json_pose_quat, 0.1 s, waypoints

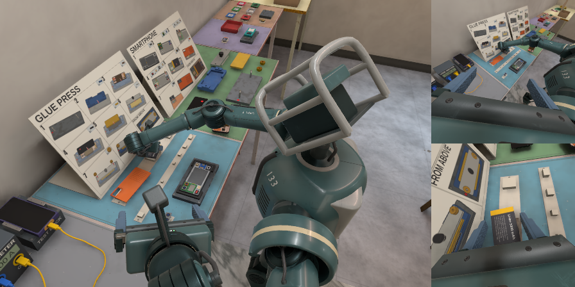R 622 -270 40, 8 -69 -72, -99 -12 1, 70. L 293 314 492, 47 -72 -50, -87 -48 -12, 110. Base. Camera 138 585 932, 18 -72 -67, -96 -27 4
{"right": {"position": [0.622, -0.270, 0.040], "rotation": [0.252, 0.694, -0.613, 0.280], "gripper": 0.070}, "left": {"position": [0.293, 0.314, 0.492], "rotation": [0.205, 0.731, -0.467, 0.454], "gripper": 0.110}, "base": [0.000, 0.000, 0.000]}

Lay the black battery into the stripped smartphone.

{"right": {"position": [0.622, -0.269, 0.034]}, "base": [0.001, 0.000, 0.000]}
